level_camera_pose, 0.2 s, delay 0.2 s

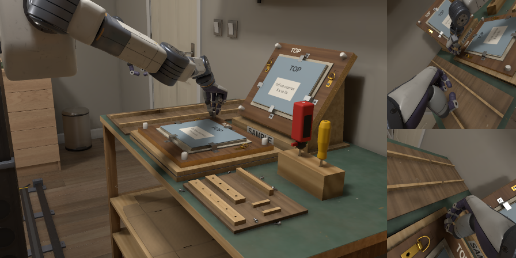R 78 417 1537, 7 100 1, 55 -5 84, 10, tips 15 32 124, 24 57 126, 6 57 125, -10 43 56, -22 41 51. L -207 291 1601, 0 100 0, -100 0 -1, 5, tips 18 -33 106, 18 -61 108, 6 -43 74, -10 -40 66, -21 -39 60. Base. Camera 493, 0 30 95, 100 0 0
R519604634507600501555495584010t500500500i500500500m500500500r500500500l500500500 L448573650500600500400500499005t500500500i500500500m500500500r500500500l500500500 B500500500

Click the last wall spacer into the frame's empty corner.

R519605634507600501555495584000t500512497i499495498m500492496 Lm500499500
